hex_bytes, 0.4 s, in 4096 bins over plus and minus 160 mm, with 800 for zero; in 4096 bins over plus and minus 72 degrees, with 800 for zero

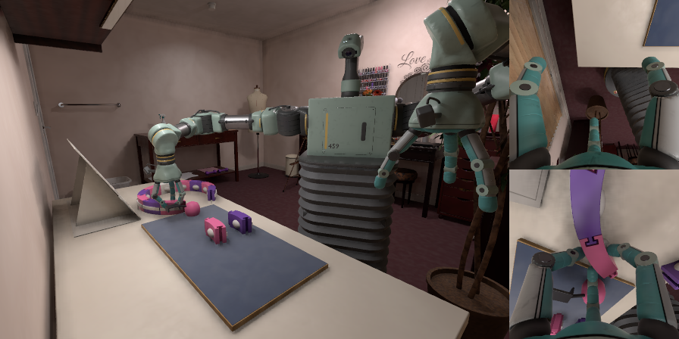R -307 313 852, 0 100 7, 77 -4 63, 34, tips 0 -23 145, 26 15 147, -20 8 144. L 298 124 400, 0 100 0, -94 0 35, 142, tips 0 82 147, 71 -41 147, -71 -41 147. Base. Camera 356, 0 22 97, 100 2 0

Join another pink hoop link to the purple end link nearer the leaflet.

8078057D6800800800B1280079580B8408297FE7AE839812800800800800800800000800800800800800800800800800800800800
